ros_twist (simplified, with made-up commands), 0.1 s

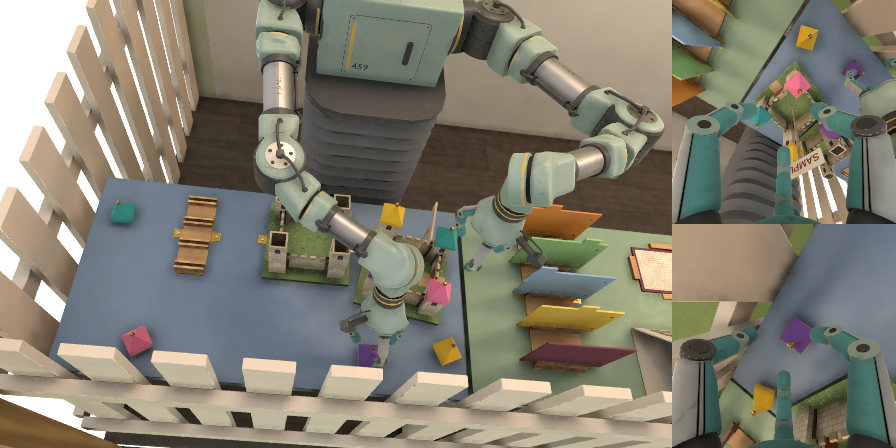R 655 38 97, 36 1 -93, -93 -2 -36, 68, tips 0 -42 146, 36 21 147, -36 21 146. L 505 199 287, 0 0 -100, 92 -39 0, 68, tips 0 42 147, 36 -21 147, -36 -21 147. Base. Camera 952 -149 1129, -49 8 -87, -4 99 11

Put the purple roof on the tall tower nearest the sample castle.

right_twist: {linear: {x: 0.010, y: -0.002, z: -0.127}, angular: {x: 0.00, y: 0.00, z: 0.00}}
right_gripper: {position: 0.068}
right_thumb: {thumb_x: 0.000, thumb_y: 0.000, thumb_z: 0.000}
right_index: {index_x: 0.000, index_y: 0.000, index_z: 0.000}
right_middle: {middle_x: 0.000, middle_y: 0.000, middle_z: 0.000}
left_twist: {linear: {x: 0.000, y: 0.000, z: 0.000}, angular: {x: 0.00, y: 0.00, z: 0.00}}
left_gripper: {position: 0.069}
left_thumb: {thumb_x: 0.000, thumb_y: 0.000, thumb_z: 0.000}
left_index: {index_x: 0.000, index_y: 0.000, index_z: 0.000}
left_middle: {middle_x: 0.000, middle_y: 0.000, middle_z: 0.000}
cmd_vel: {linear: {x: 0.000, y: 0.000}, angular: {z: 0.00}}
